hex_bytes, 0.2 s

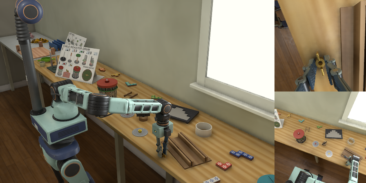R 112 934 1248, 0 100 0, 83 0 55, 22. Base. Camera 1809, -1 42 91, 100 2 0

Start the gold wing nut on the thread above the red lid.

82A7FE7357FE8017E2FFF800800800
